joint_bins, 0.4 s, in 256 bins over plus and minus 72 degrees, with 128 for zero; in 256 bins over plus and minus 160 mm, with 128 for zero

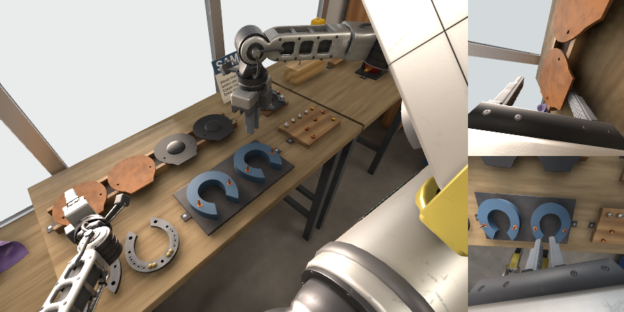R joints 98 21 -89 86 -82 95 -138, 469 -57 167, 0 0 -100, 41 -91 0, 14. L joints 43 67 -65 99 -7 -39 0, 585 399 59, 92 16 -35, -34 -6 -94, 85. Torso joints 404. Base. Camera 62 246 582, 60 -35 -72, -56 -83 -6

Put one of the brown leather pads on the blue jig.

128 128 128 128 128 128 128 34 128 128 128 128 128 128 128 131 128 128 128 128
